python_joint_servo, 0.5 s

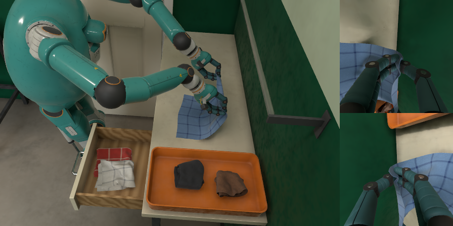R joints 76 69 -75 93 47 -52 -112, 650 -338 944, 70 -10 -71, -70 10 -70, 0, tips 0 -5 146, 12 3 147, -12 2 146. L joints 102 7 -95 49 59 -51 -105, 671 -124 942, 71 -11 -70, 69 -10 72, 0, tips 0 6 146, 12 -1 146, -12 -1 147. Torso joints 482. Base. Camera 333 -1113 1760, 9 68 -72, 99 -9 4
right.servo_j([1.319, 1.205, -1.311, 1.620, 0.818, -0.902, -1.953])
right.gripper.move(0.000)
right.move_thumb(0.000, -0.005, 0.146)
right.move_index(0.012, 0.003, 0.147)
right.move_middle(-0.012, 0.002, 0.146)
left.servo_j([1.776, 0.123, -1.665, 0.860, 1.026, -0.889, -1.833])
left.gripper.move(0.000)
left.move_thumb(0.000, 0.006, 0.146)
left.move_index(0.012, -0.001, 0.146)
left.move_middle(-0.012, -0.001, 0.147)
torso.move(0.482)
base.move(0.000, 0.000, 0.000)

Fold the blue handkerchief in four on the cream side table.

right.servo_j([1.334, 1.174, -1.312, 1.554, 0.844, -0.888, -1.992])
right.move_thumb(0.000, 0.019, 0.132)
right.move_index(0.012, -0.015, 0.138)
right.move_middle(-0.012, -0.014, 0.138)
left.servo_j([1.766, 0.107, -1.664, 0.826, 1.030, -0.877, -1.850])
left.move_thumb(0.000, -0.017, 0.132)
left.move_index(0.012, 0.016, 0.138)
left.move_middle(-0.012, 0.017, 0.136)
